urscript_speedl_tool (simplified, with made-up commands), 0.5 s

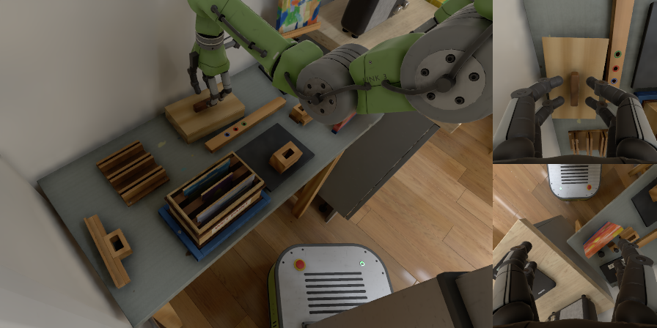R 455 407 565, 0 100 0, -100 0 -4, 126, tips 18 -74 147, 18 74 147, -18 74 147, -18 -74 147. L -35 565 578, 0 100 -1, 61 0 -79, 34, tips 18 24 146, 18 -26 147, -18 -25 146, -18 26 146. Base. Camera 649, 9 83 54, 99 -11 0

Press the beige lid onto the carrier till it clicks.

right: speedl(in_tool([0.000, 0.000, 0.000, 0.00, 0.00, 0.00]), a=5)
right: rq_move(0)
right: set_thumb([0.000, 0.000, 0.000])
right: set_index([0.000, 0.000, 0.000])
right: set_middle([0.000, 0.000, 0.000])
right: set_ring([0.000, 0.000, 0.000])
left: speedl(in_tool([-0.001, 0.000, 0.056, 0.00, 0.00, 0.00]), a=5)
left: rq_move(220)
left: set_thumb([0.000, -0.014, 0.000])
left: set_index([0.000, 0.015, 0.000])
left: set_middle([0.000, 0.011, 0.000])
left: set_ring([0.000, -0.012, 0.000])
set_base([0.000, 0.000, 0.000])
